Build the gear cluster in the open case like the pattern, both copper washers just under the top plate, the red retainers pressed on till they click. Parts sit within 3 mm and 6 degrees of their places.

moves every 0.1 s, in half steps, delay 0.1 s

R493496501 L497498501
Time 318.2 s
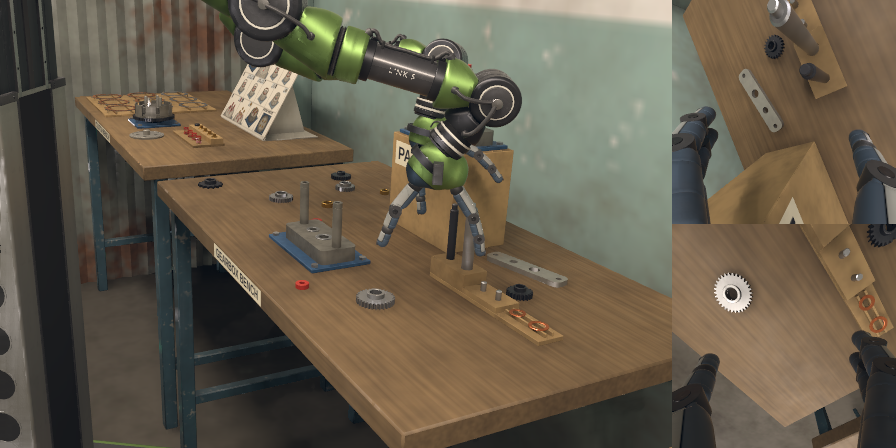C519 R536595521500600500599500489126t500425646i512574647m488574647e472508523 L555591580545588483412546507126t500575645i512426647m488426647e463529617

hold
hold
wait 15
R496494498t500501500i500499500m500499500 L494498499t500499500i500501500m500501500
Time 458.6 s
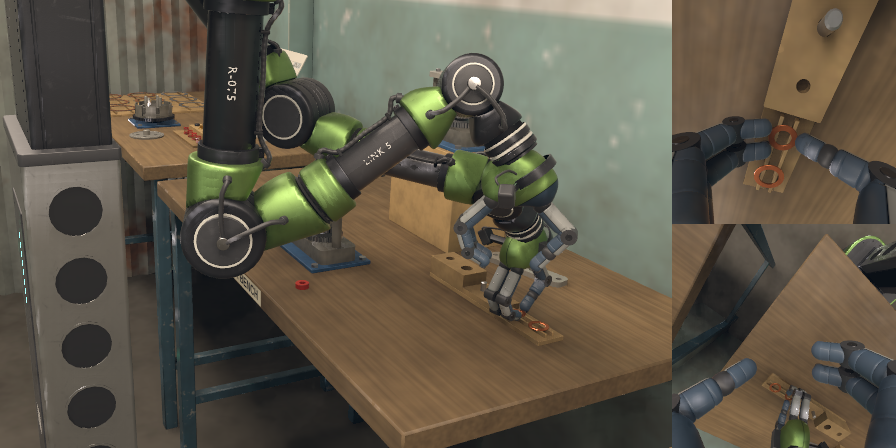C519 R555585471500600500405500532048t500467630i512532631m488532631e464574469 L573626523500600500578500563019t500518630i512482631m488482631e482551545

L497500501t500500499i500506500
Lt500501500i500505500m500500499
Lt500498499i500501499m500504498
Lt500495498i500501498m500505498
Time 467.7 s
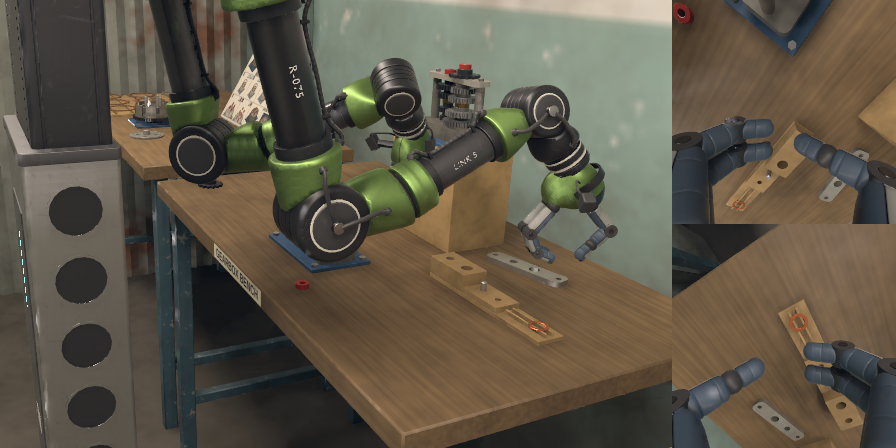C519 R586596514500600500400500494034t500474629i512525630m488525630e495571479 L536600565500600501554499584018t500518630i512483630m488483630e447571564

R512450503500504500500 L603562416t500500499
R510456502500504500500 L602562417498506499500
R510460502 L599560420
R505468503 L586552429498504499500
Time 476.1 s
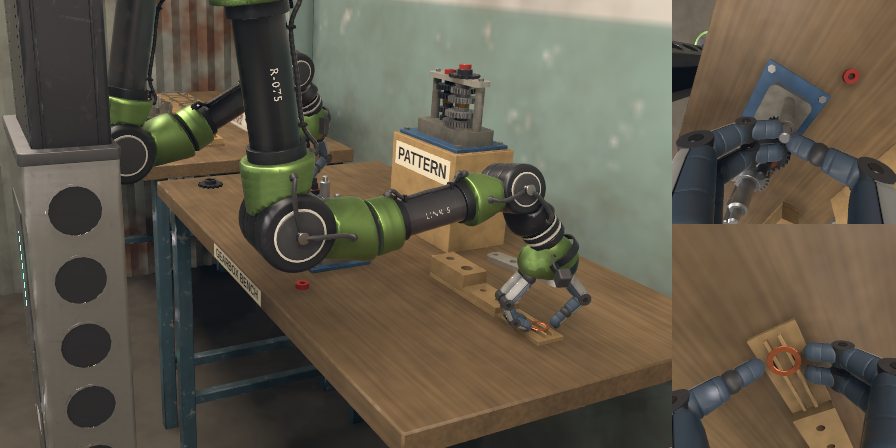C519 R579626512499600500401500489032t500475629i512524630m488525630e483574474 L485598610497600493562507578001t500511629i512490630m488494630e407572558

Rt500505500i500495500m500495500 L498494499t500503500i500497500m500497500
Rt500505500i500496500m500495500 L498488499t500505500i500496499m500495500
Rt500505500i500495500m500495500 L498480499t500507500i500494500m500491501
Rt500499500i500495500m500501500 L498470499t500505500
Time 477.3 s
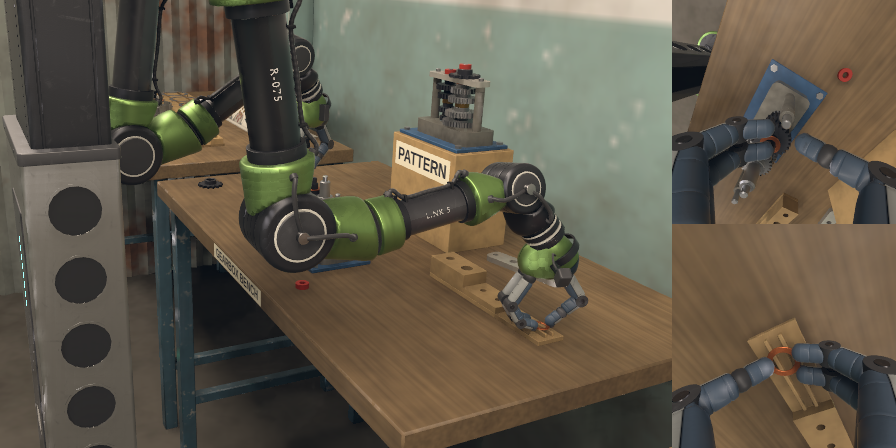C519 R579625512500600500401500489017t500483629i512515630m488518630e483574474 L485592610497600493562507578017t500518629i512483630m488484631e410573559

Rm500497499
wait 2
R498494499t500504498 L497498503500498500500
R497486501 L495496506502496501500
R493474506501498498500 L493496510503494499500
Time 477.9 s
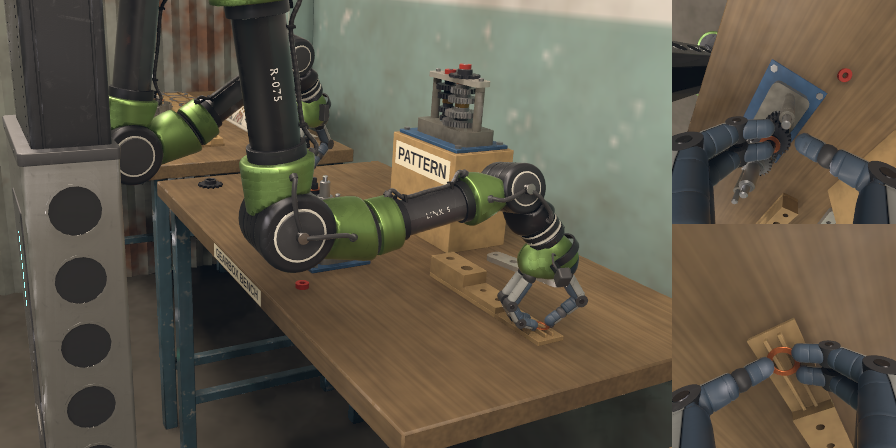C519 R579625512499600500401499489017t500483629i512515630m488518630e483574474 L485592611497600493562507578017t500518629i512483630m488484631e410573559

R483466512 L491494514503492499500
R461456532500496500500 L487494518501492498500
R440448554500492500500 L485494522501490498500
R420444573500490500500 L484492526503488499500
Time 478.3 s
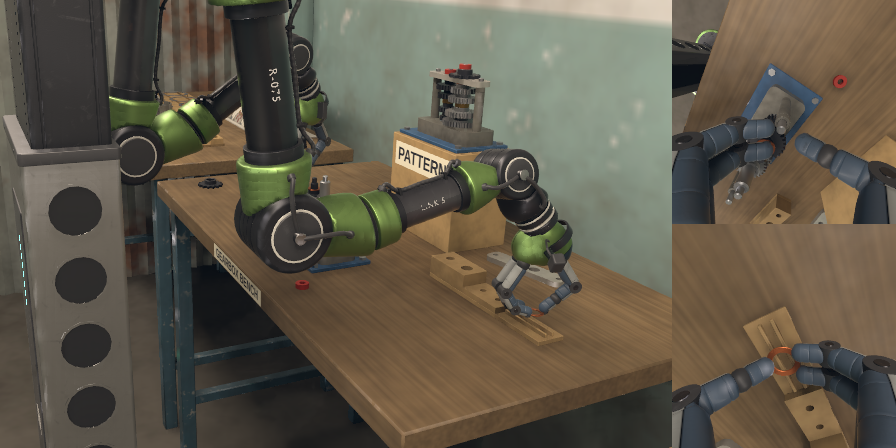C519 R575620515500600500401500487016t500483629i512515630m488518630e482574474 L484591613497600494558506581017t500518629i512483630m488484631e410573559

R409446581500490500500 L483492527503486499500
R402448587500488500500 L482490529503486499500
R401450589500488500500 L481490531503486499500
R401452591499488502500 L481490531503486499500
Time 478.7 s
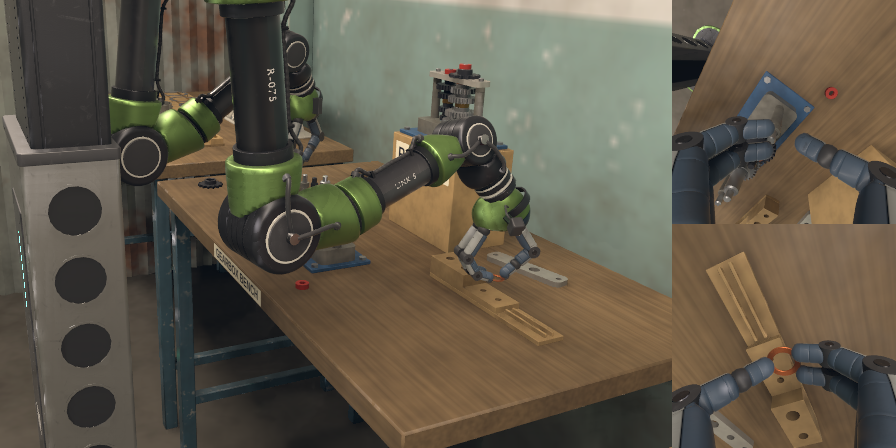C519 R561611528501600500402501481016t500483629i512515630m488518630e478574473 L481590618499600495552505585017t500518629i512483630m488484631e412573559

R399454590499488502500 L481492531503484499500
R399454590499488502500 L481492531502484501500
R399454590502488501500 L481490531502484501500
R399456590502488501500 L481490531504486500500
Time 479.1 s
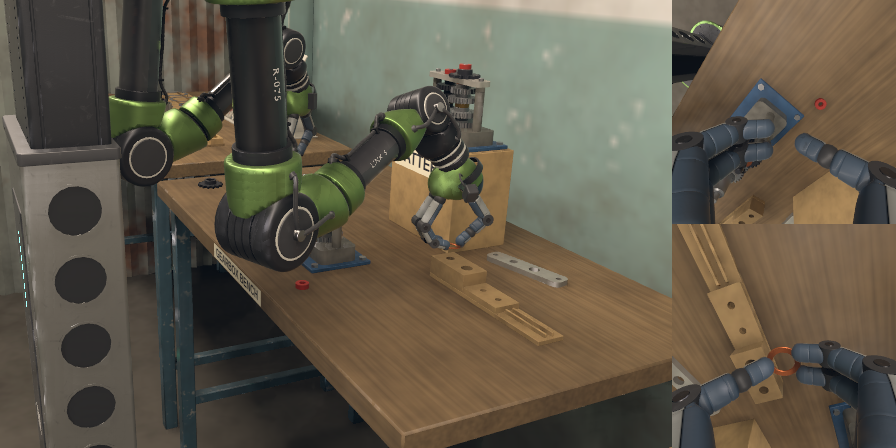C519 R545604543501600499403501474016t500483629i512515630m488518630e477574474 L478588623499600496545504589017t500518629i512483630m488484631e414573559

R399456590502488501500 L479490530504486500500
R398458592501488503500 L481490531504486500500
R398458592499488502500 L481490531503484499500
R398460592499488502500 L482490529503484499500
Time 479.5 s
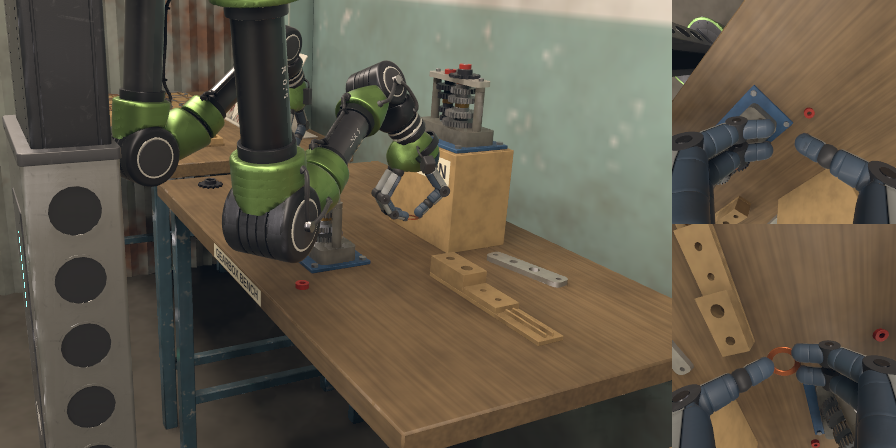C519 R529597558501600500405501468016t500483629i512515630m488518630e478574479 L475587628500600498537502593017t500518629i512483630m488484631e416573560

R398462592499488502500i500499500 L482490529503486499500
R398464592502488501500 L484492526502488501500
R396466591502488501500 L485492524502488501500
R396468591502488501500 L486492520502490501500
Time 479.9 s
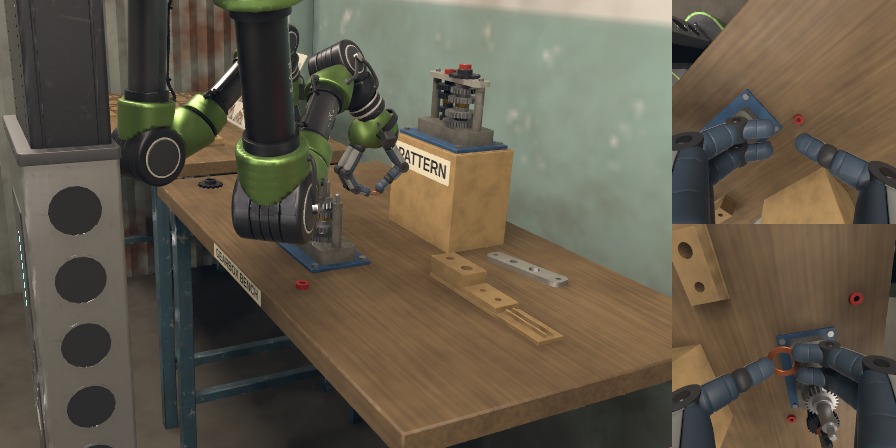C519 R511590575501600500408501461016t500483629i512515630m488518631e478572492 L473586634500600499529501596017t500518629i512483630m488484631e419574562

R399474590499488502500 L490492517503490499500
R414488577499490502500 L491494514
R433500559502492501500 L494496508502494501500
R458506533
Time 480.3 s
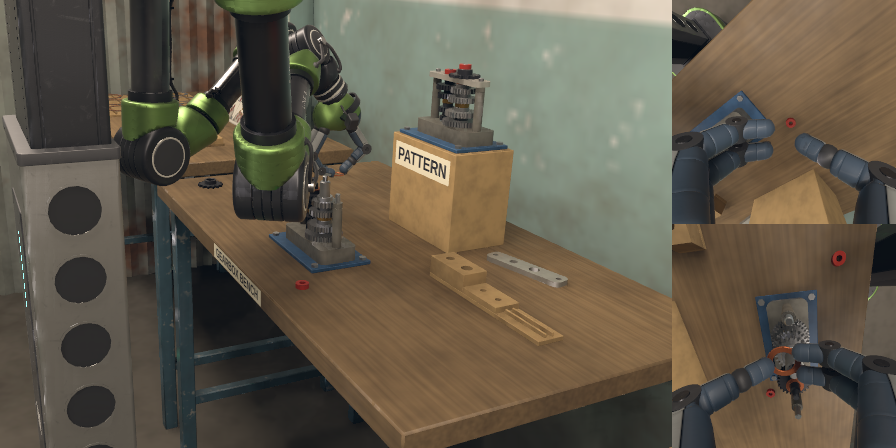C519 R496588589501600499410500455016t500483629i512515630m488518631e476568503 L471585637500600500525500597017t500518629i512483630m488484631e420574563

R478504514502498501500 L498498499
hold
hold
hold
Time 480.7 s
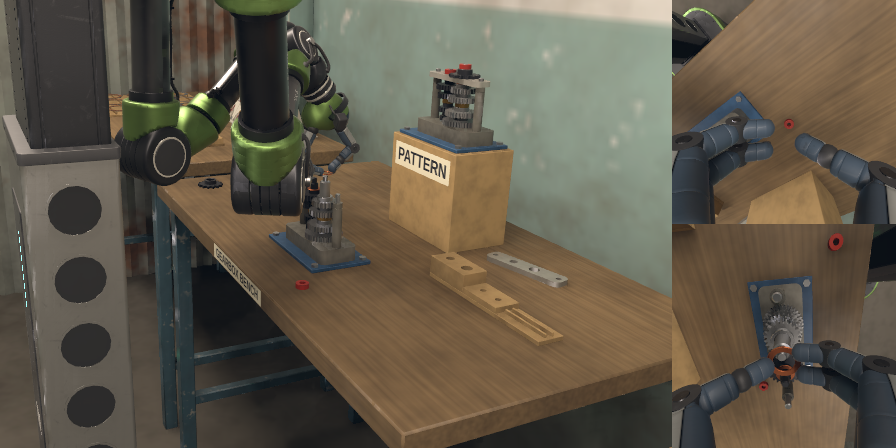C519 R494588591501600500411500455016t500483629i512515630m488518631e475568504 L471585637500600500524500597017t500518629i512483630m488484631e420574563

hold
hold
L500498496
R502500496
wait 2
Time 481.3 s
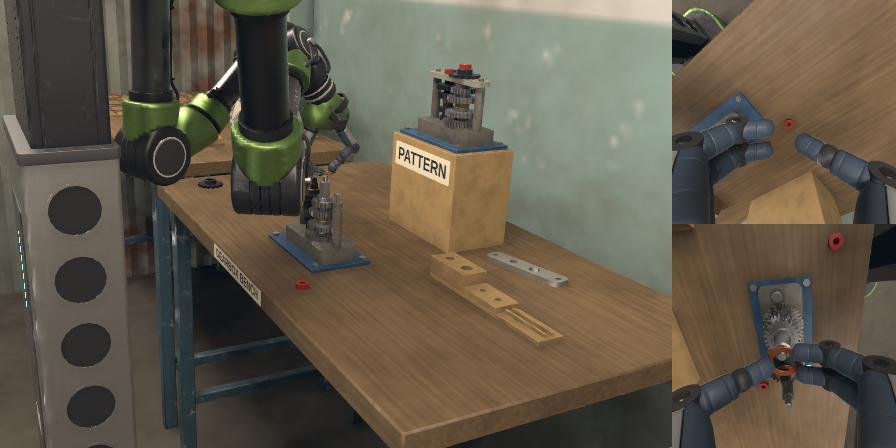C519 R494588591500600500411500455016t500483629i512515630m488518631e475568504 L471585637500600500524500597017t500518629i512483630m488484631e420574563

hold
R500496496503500495500
R500496496506500492500
R500496496507500490500
R500500496506500492500
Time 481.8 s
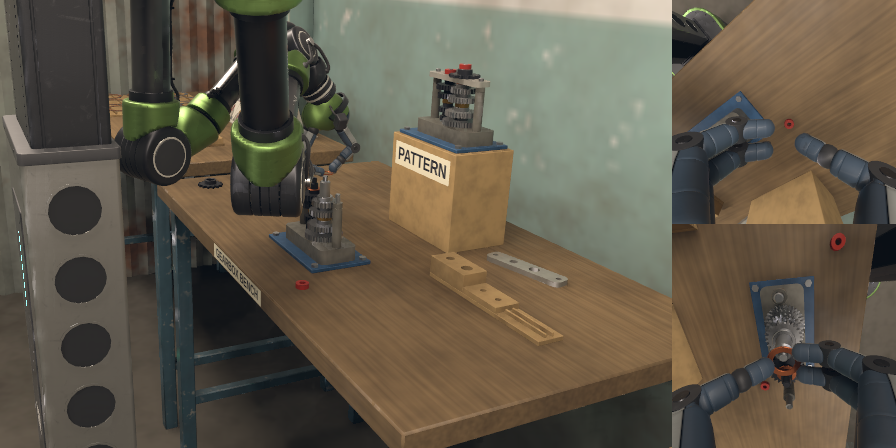C519 R494588591503600501411503455016t500483629i512515630m488518631e475568503 L471585637500600500524500597017t500518629i512483630m488484631e420574563

R502506496
R501512498
R499520497 L499498497
R499526497
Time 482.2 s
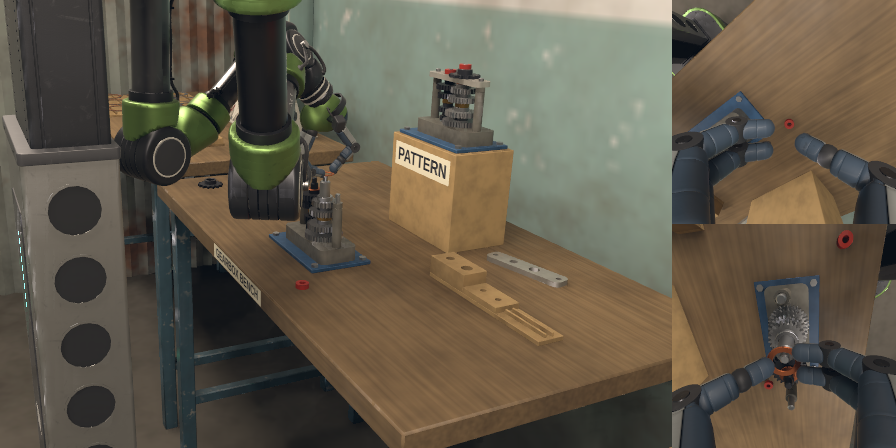C519 R495589591506600503411507455016t500483629i512515630m488518631e474569501 L471585637500600500524500597017t500518629i512483630m488484631e420574563

R499532497
R499538497
R499538497
R499534497t500504498m500496498
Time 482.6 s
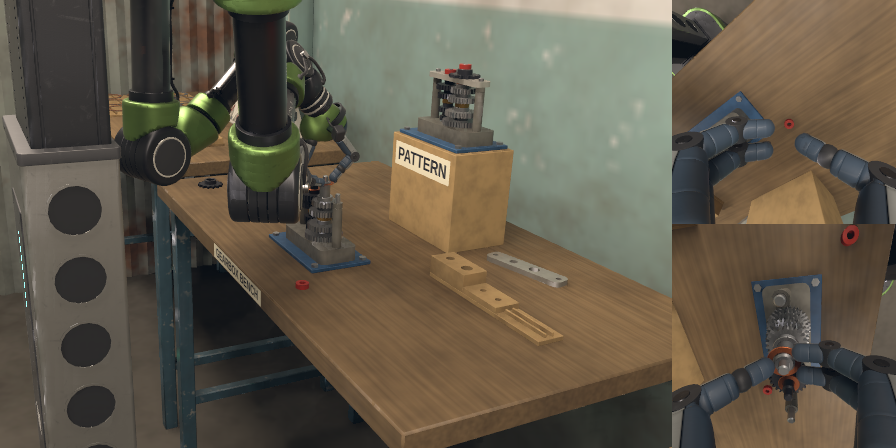C519 R495594591506600503411507455016t500483629i512515631m488518631e474569500 L471585637500600500524500597017t500518629i512483630m488484631e420574563

R499526497
hold
Ri500497499m500496499
hold
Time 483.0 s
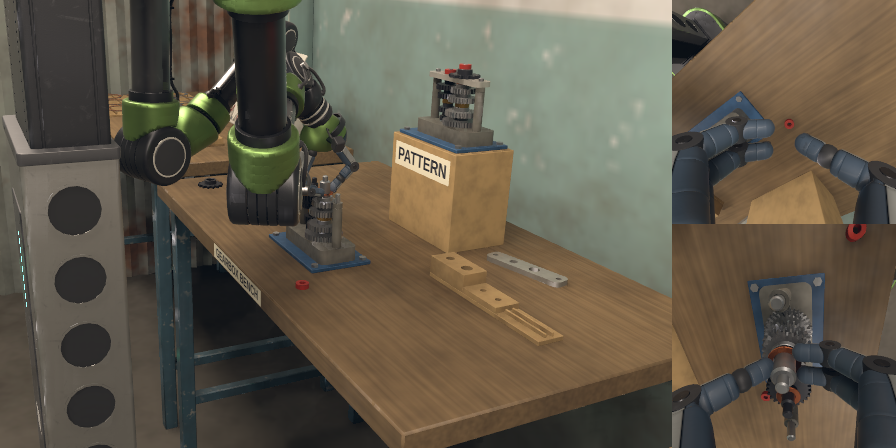C519 R495598591506600503411507455016t500483629i512516631m488518630e474570498 L471585637500600500524500597017t500518629i512483630m488484631e420574563

hold
Rt500503499i500498499m500497499
R499500497t500498500i500503500m500501500
Rt500493501i500507500m500505500
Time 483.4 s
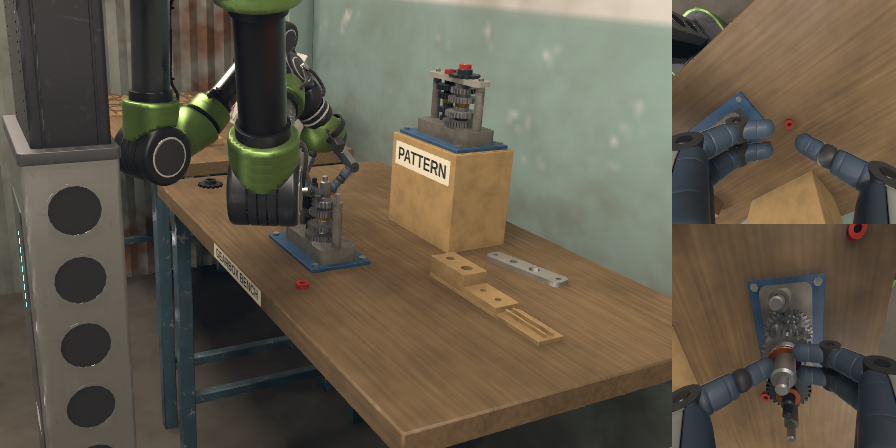C519 R495598591506600504411507455017t500483629i512516631m488518631e474570498 L471585637500600500524500597017t500518629i512483630m488484631e420574563

R499496497t500491501i500509500m500506500
R497488497t500492501m500506500
R497476497t500496500m500503500
R499462497
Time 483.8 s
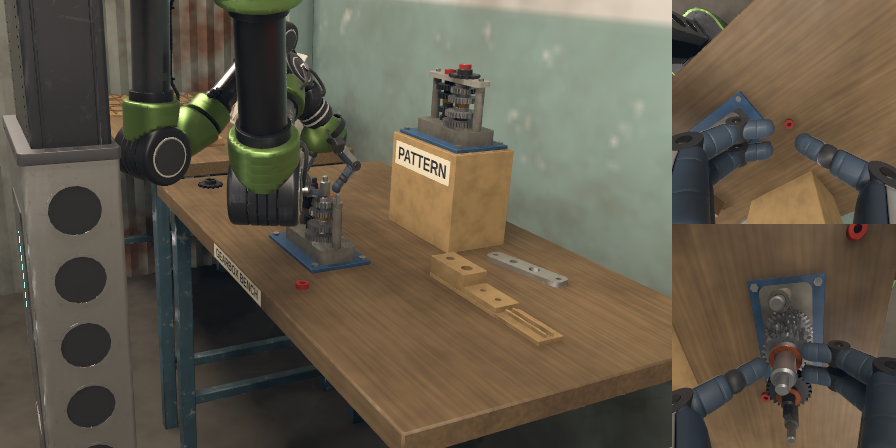C519 R495598591506600503411507455030t500476630i512523631m488523631e474570498 L471585637500600500524500597017t500518629i512483630m488484631e420574563

R499448497
R499442497
R499446497
R499462497
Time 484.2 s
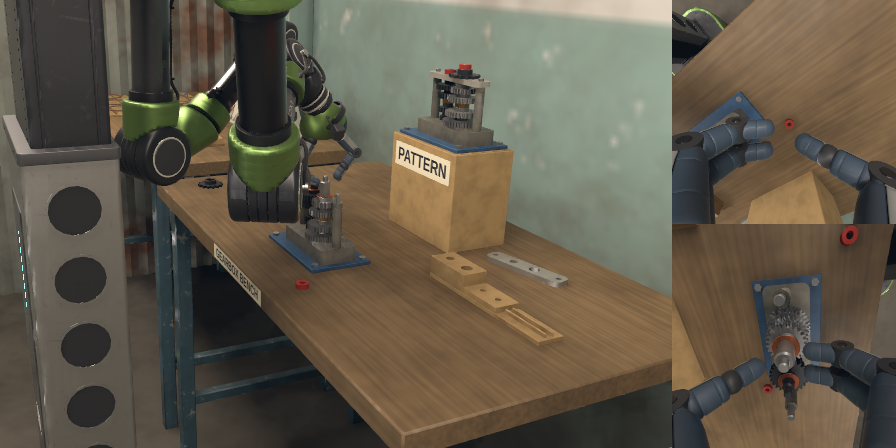C519 R494590591506600504411507455033t500474629i512525631m488525631e474569501 L471585637500600500524500597017t500518629i512483630m488484631e420574563

R499478497
hold
hold
hold
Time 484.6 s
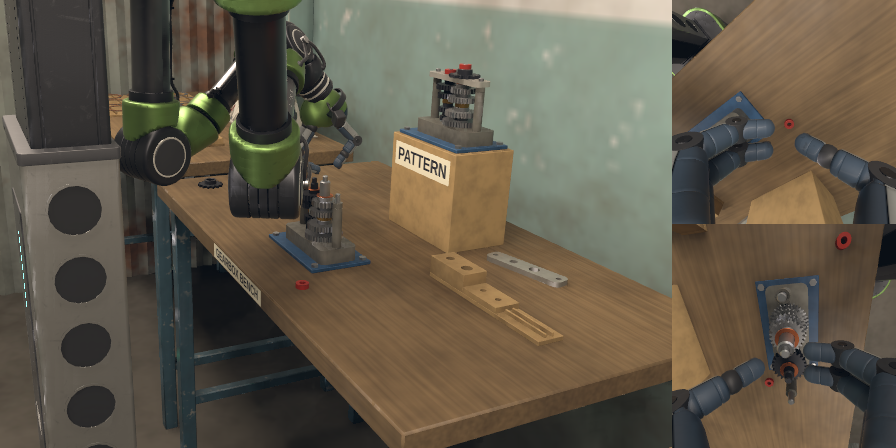C519 R494587591506600503411507455033t500474629i512525631m488525631e474568502 L471585637500600500524500597017t500518629i512483630m488484631e420574563

hold
R504498473 L508490473500504500500t500508500i500491500m500491500
R509498447 L520480448500510500500t500514500i500485500m500485500
R516498413499500502500 L540468419500516500500t500513500
R521496388498500504500 L560460400501520498500
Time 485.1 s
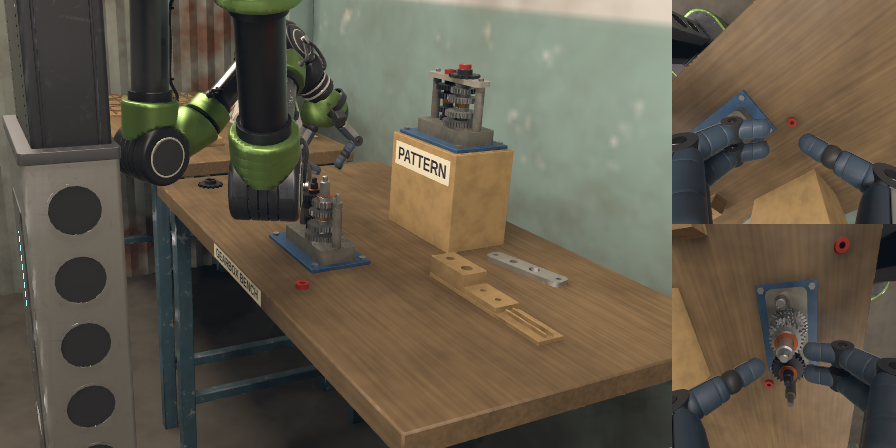C519 R495586586506600503411507455033t500474629i512525631m488525631e475570497 L473583633500600500527500596035t500527630i512474631m488474631e418574562

R524494372 L578456393501522498500
R527494367498500504500 L591458394500522500500
R527496367496500505500 L599460400498524499500
R527496367496500505500 L607464406498522499500
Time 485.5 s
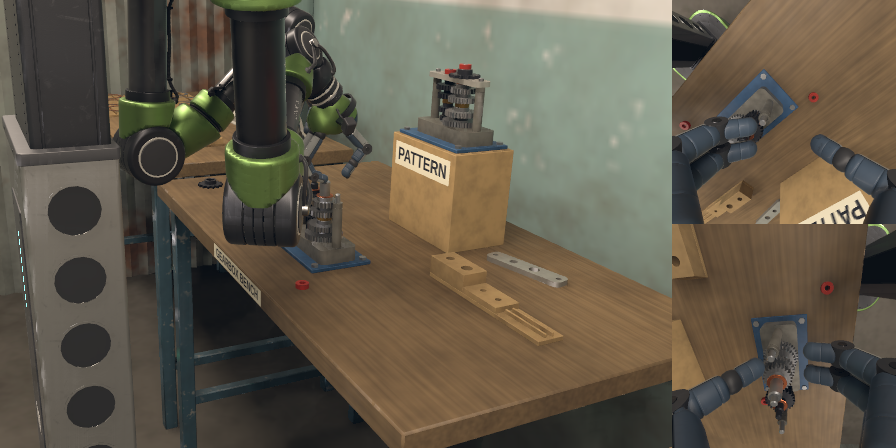C519 R499586569504600503411505455033t500474629i512525631m488525631e475573484 L483577618500600501537499593046t500532629i512469630m488469631e419574565

R525496366496500505500 L613466413498522499500
R523494370 L619470419498522499500
R520494386497500503500 L622474422498522499500
R515496410 L626478428498522499500
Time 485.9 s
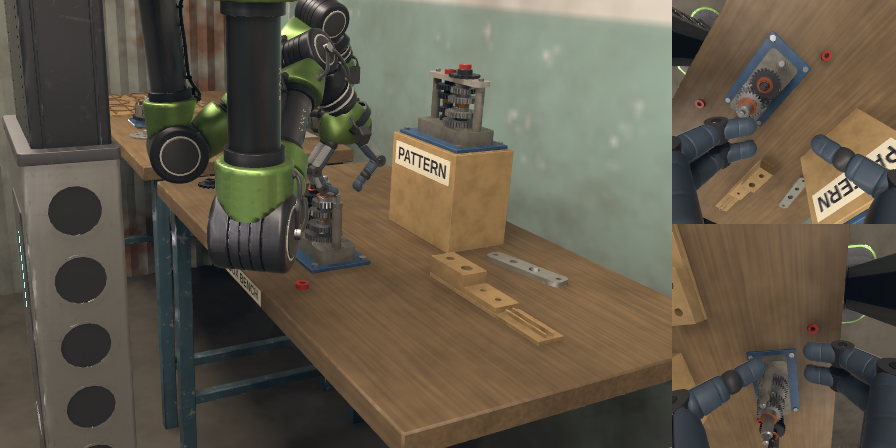C519 R503585548501600502411502455033t500474629i512525631m488525631e473574466 L501572604500600501548499588046t500532629i512468630m488469631e431574571

R508498444 L628484434498520499500
L632488440498520499500
L634496445498520499500
L635502450499518497500
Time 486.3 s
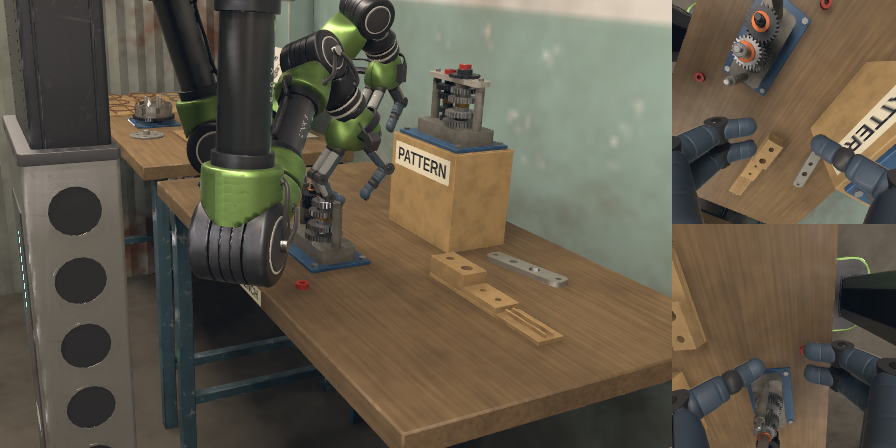C519 R505585536501600501411501455033t500474629i512525631m488525631e471573456 L522569593499600501558500581046t500532629i512468630m488469631e449571571

L636508455499518497500
L637516458499518497500
L634524463501516498500
L635536466501516498500
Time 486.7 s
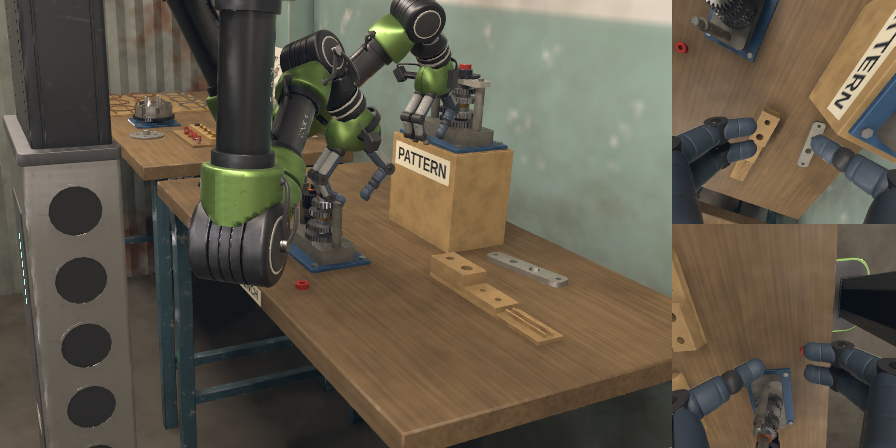C519 R505585536501600500411501455033t500474629i512525631m488525631e471573456 L547571585499600500567500574046t500532629i512468630m488469631e467564569

L630548472499516497500
L626560475499514497500
L619574480499514497500
L611586483499512497500
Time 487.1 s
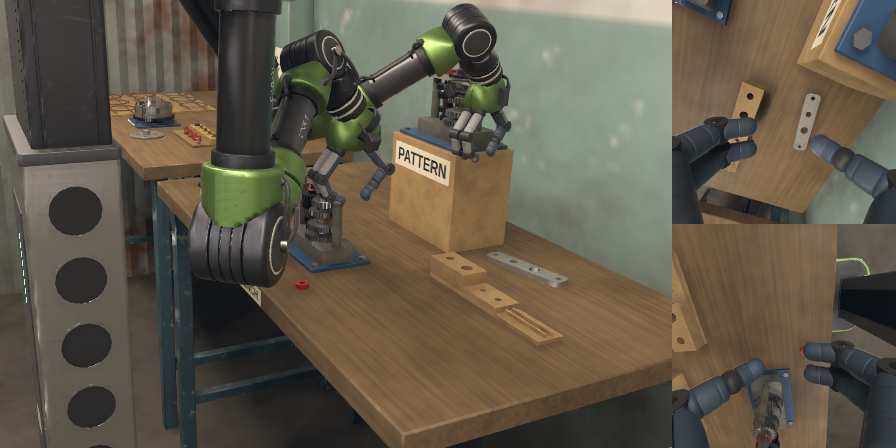C519 R505585536501600500411501455033t500474629i512525631m488525631e471573456 L569579580499600500573501568047t500532629i512468630m488469631e479557568

L595602489500510496500
L580614493500508496500
L562628496
L545630499499504497500
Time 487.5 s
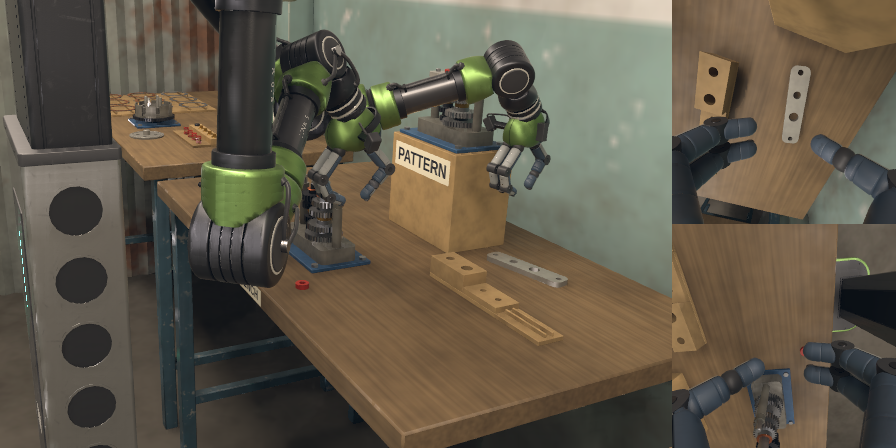C519 R505585536501600500411501455033t500474629i512525631m488525631e471573456 L583593578499600500576501564047t500532629i512468630m488469631e485552567

L526620501
L514598502499502497500
L505564504
hold
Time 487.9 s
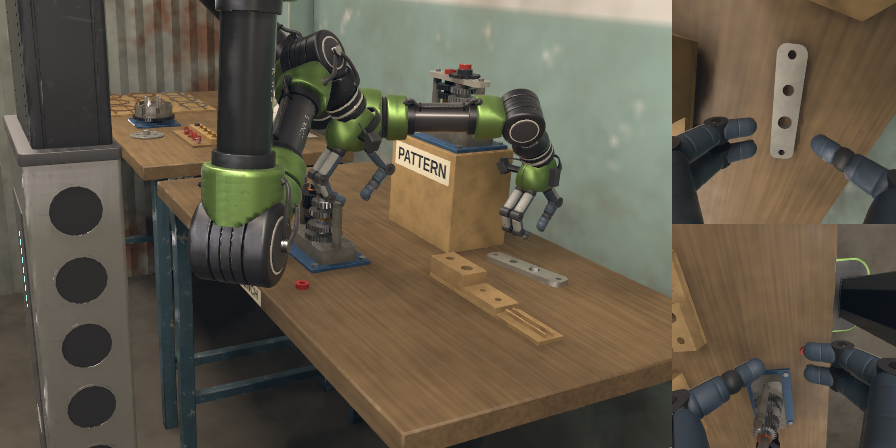C519 R505585536501600500411501455033t500474629i512525631m488525631e471573456 L590614577499600500578501563047t500532629i512468630m488469631e491547567

hold
L497502501
hold
hold
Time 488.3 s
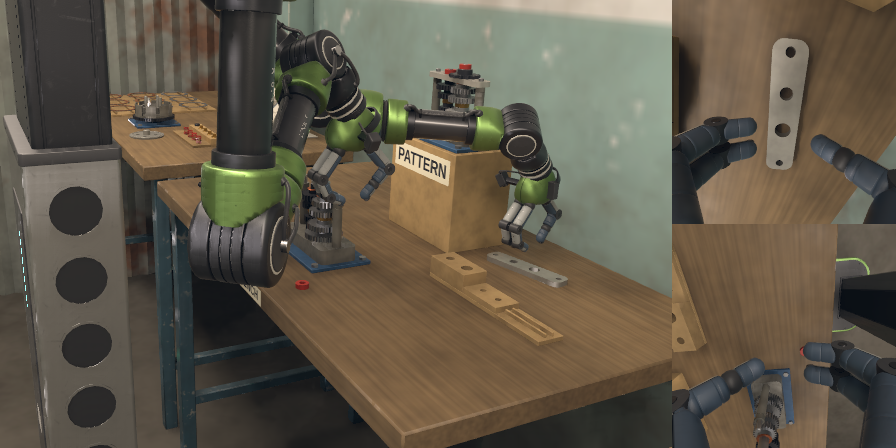C519 R505585536501600500411501455033t500474629i512525631m488525631e471573456 L590616577500600500578500563047t500532629i512468630m488469631e491547568

hold
hold
L497498503
R497500501
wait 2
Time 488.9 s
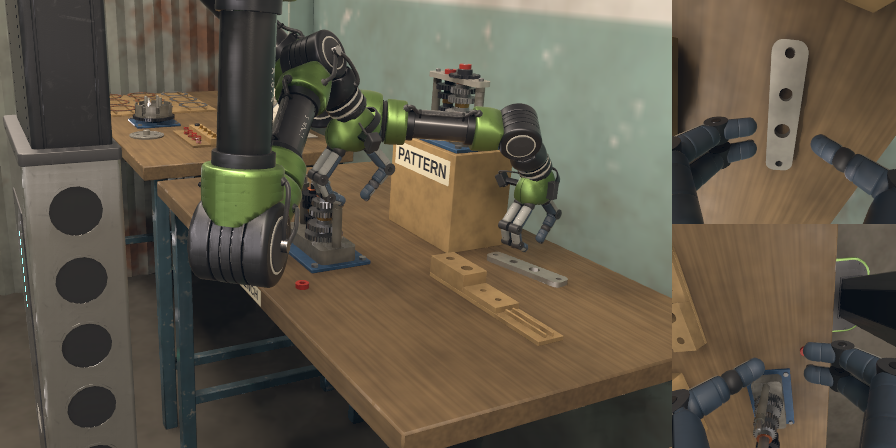C519 R505585536501600500411501455033t500474629i512525631m488525631e471573456 L590617578500600500578500563047t500532629i512468630m488469631e491547568

hold
L497516501
L497532501
L497550501
L497556501501500498500
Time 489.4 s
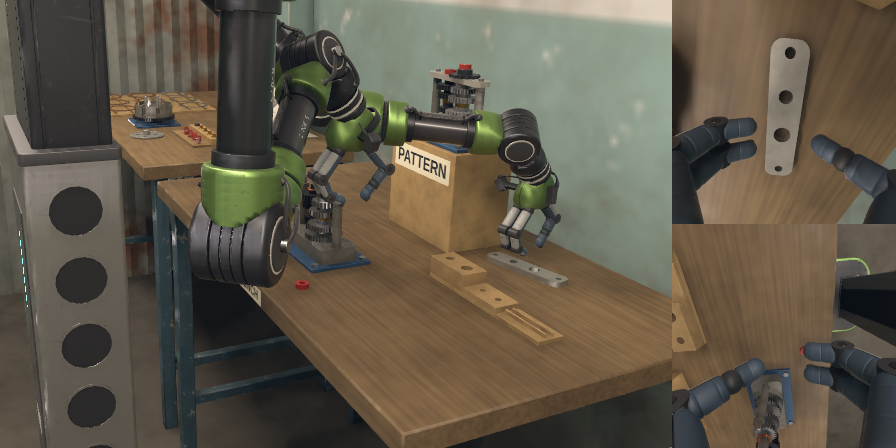C519 R505585536501600500411501455033t500474629i512525631m488525631e471573456 L590620578500600500578500563047t500532629i512468630m488469631e491547568

L497552501
L496542500
L498524499
L496512500
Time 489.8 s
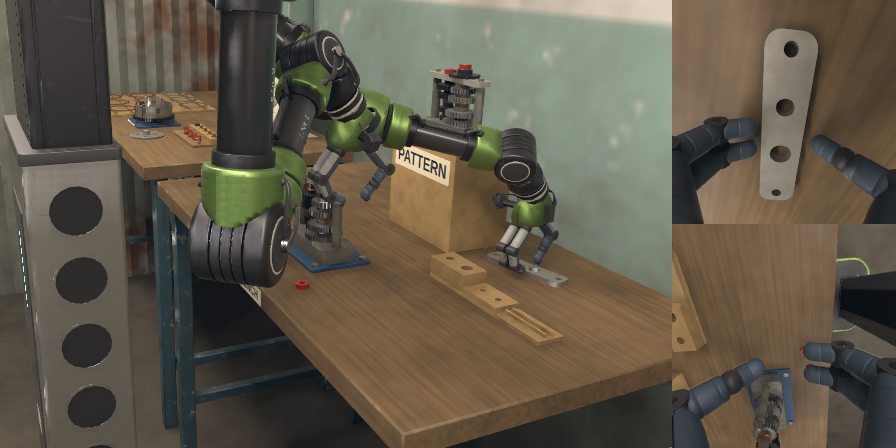C519 R505585536501600500411501455033t500474629i512525631m488525631e471573456 L590628578500600500578500563047t500532629i512468630m488469631e494543568

hold
hold
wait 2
Lt500495500i500505500m500505500
hold
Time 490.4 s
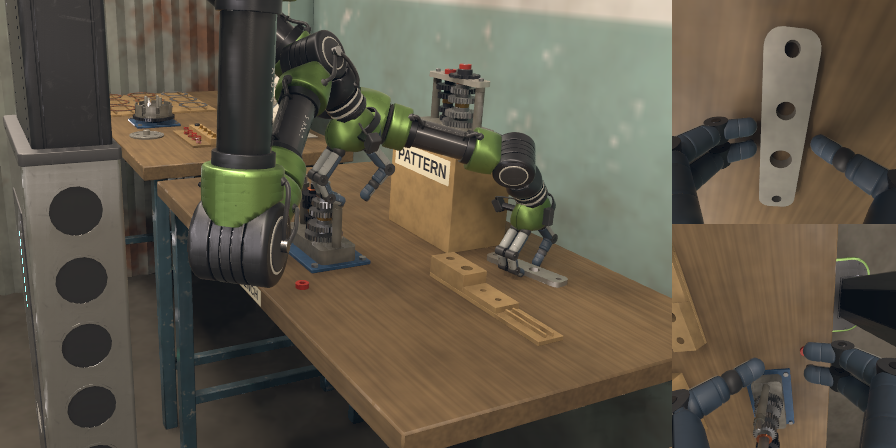C519 R505585536501600500411501455033t500474629i512525631m488525631e471573456 L590629578501600500578499563045t500532629i512469630m488469631e495543568

Lt500495500i500505500m500505500
Lt500495500i500505500m500505500
Lt500495500i500505500m500505500
Lt500498500i500502500m500501499
Lt500494497i500504498m500505498
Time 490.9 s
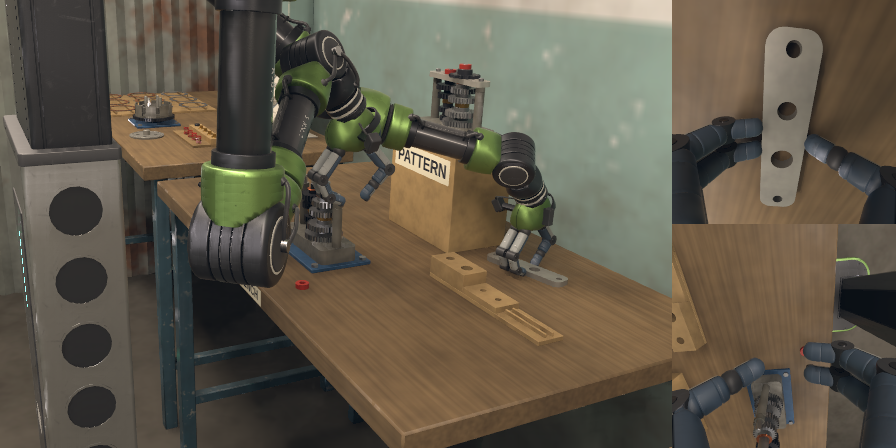C519 R505585536501600500411501455033t500474629i512525631m488525631e471573456 L590629578501600500578499563035t500526630i512474631m488474631e494543568

Lt500488493i500508496m500509495
Lt500483490i500512494m500513494
Li500512495
R496498500 Li500513495m500513495
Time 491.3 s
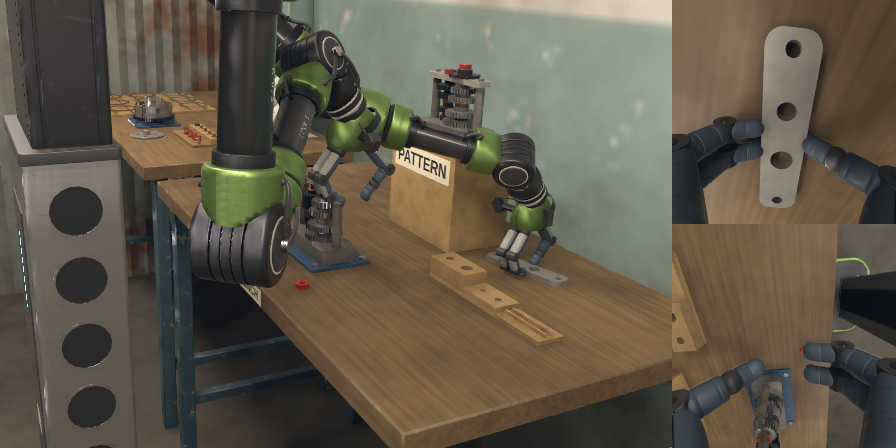C519 R505585536501600500411501455033t500474629i512525631m488525631e471573456 L590629578500600500578499563032t500524628i512475630m488475630e494543568

Lt500485493
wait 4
L498496499
hold
hold
hold
L486480498
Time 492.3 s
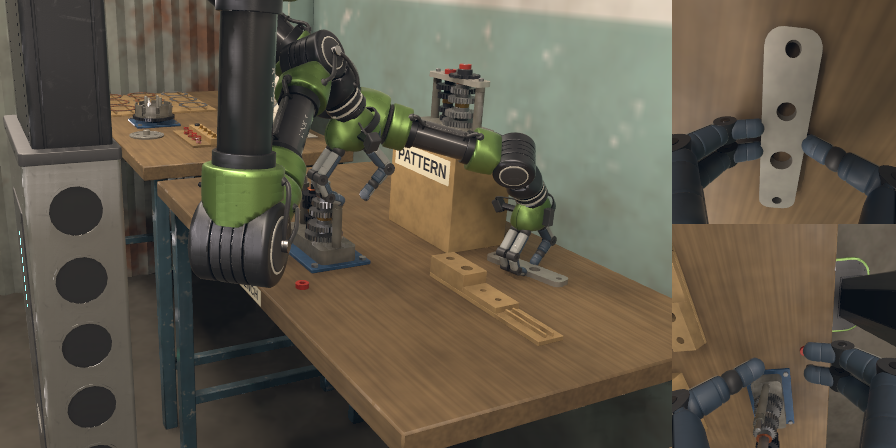C519 R505585536501600500411501455033t500474629i512525631m488525631e471573456 L590629578500600500578499563032t500524628i512475630m488475630e495543568

L469462495500496500500
L436446490500494500500
L407436486500492500500
R496500500500500500500 L384432484500492500500
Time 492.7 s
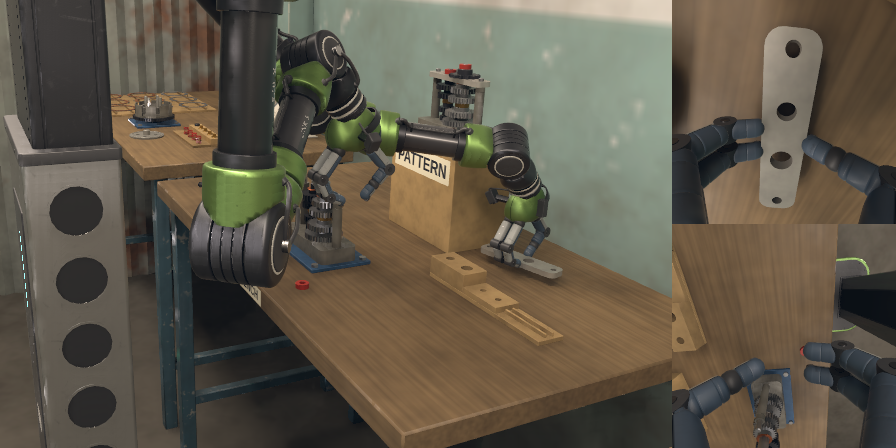C519 R505585536500600500411501455033t500474629i512525631m488525631e471573456 L585624577501600501576499564032t500524628i512475630m488475630e488550567

L374430481
L371430484499496502500
L369430488
R500498500 L370430490499502502500
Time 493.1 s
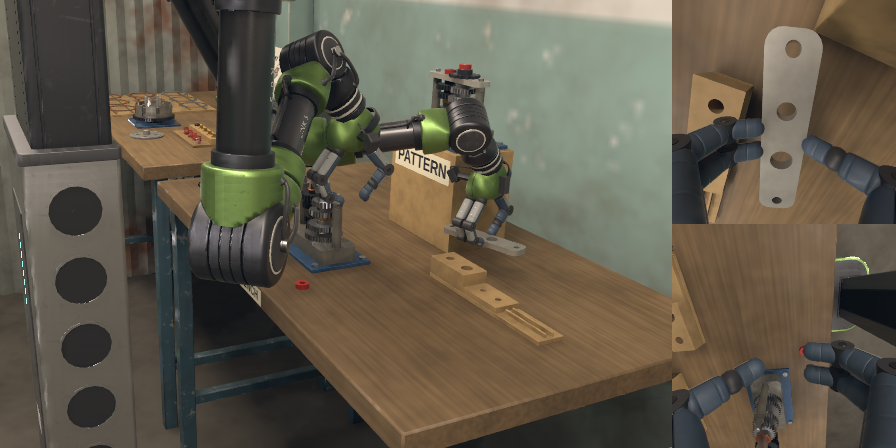C519 R505585536500600500411500455033t500474629i512525631m488525631e471573456 L565612574501600500574499567032t500524628i512475630m488475630e468564567

L369428492499506502500
L371426498499512502500
L373422503499516502500
L377418509499524502500
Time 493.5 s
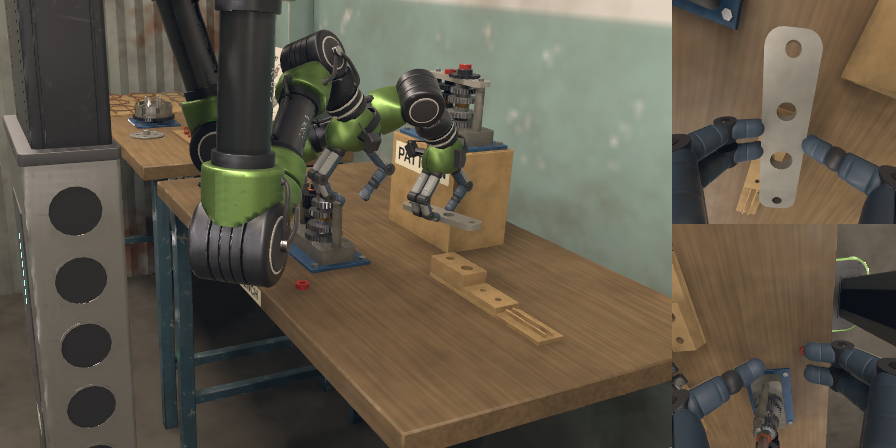C519 R505585536500600500411500455033t500474629i512525631m488525631e471573456 L545601573502600500577499564032t500524628i512475630m488475630e450571567

L383414514501530503500
L404424517501532503500
L430438518501530503500
L458460514499522502500
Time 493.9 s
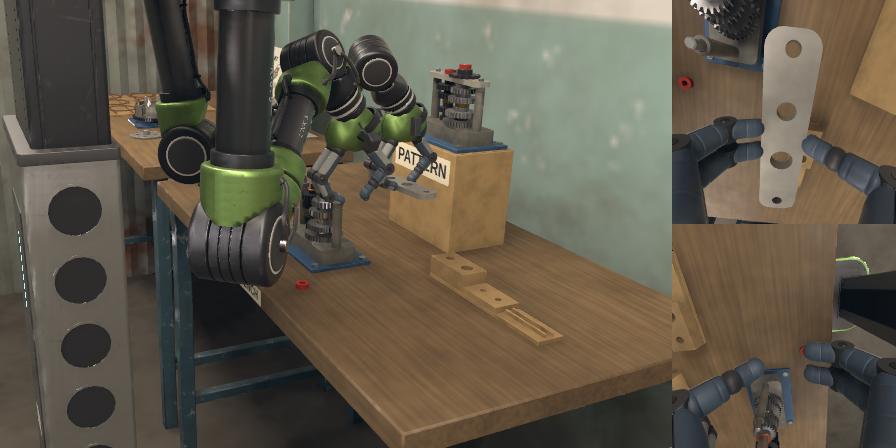C519 R505585536500600500411500455033t500474629i512525631m488525631e471573456 L527588576501600500586499551032t500524628i512475630m488475630e436574568

hold
hold
hold
hold
